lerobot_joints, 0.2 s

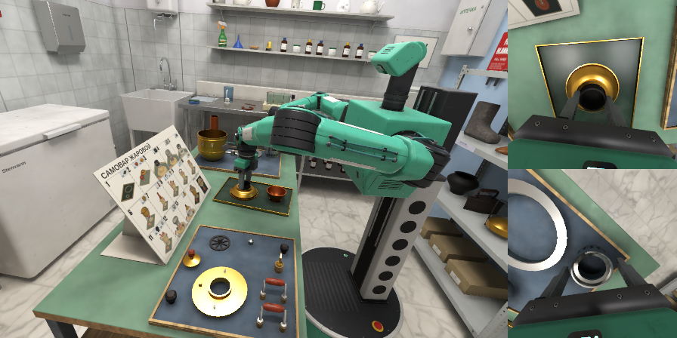R joints 98 84 -106 127 -94 84 -90, 414 -412 47, 0 0 -100, -73 -68 0, 91. L joints 105 15 -113 96 103 -69 48, 559 1 51, 0 0 -100, -47 -88 0, 47. Torso joints 536. Base. Camera 557 852 541, -3 -90 -44, -100 0 8
{"right_j1.pos": 98.5, "right_j2.pos": 84.4, "right_j3.pos": -105.8, "right_j4.pos": 127.3, "right_j5.pos": -94.1, "right_j6.pos": 83.8, "right_j7.pos": -89.6, "right_grip.pos": 83, "left_j1.pos": 104.5, "left_j2.pos": 15.0, "left_j3.pos": -113.5, "left_j4.pos": 95.9, "left_j5.pos": 102.7, "left_j6.pos": -69.3, "left_j7.pos": 48.0, "left_grip.pos": 43, "t1.pos": 536.1, "forward.pos": 0.0, "left.pos": 0.0, "turn_left.pos": 0.0}

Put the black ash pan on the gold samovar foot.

{"right_j1.pos": 98.4, "right_j2.pos": 84.3, "right_j3.pos": -105.8, "right_j4.pos": 127.2, "right_j5.pos": -94.0, "right_j6.pos": 83.7, "right_j7.pos": -89.2, "right_grip.pos": 47, "left_j1.pos": 104.5, "left_j2.pos": 15.0, "left_j3.pos": -113.5, "left_j4.pos": 96.0, "left_j5.pos": 102.6, "left_j6.pos": -69.3, "left_j7.pos": 48.0, "left_grip.pos": 53, "t1.pos": 536.0, "forward.pos": 0.0, "left.pos": 0.0, "turn_left.pos": 0.0}
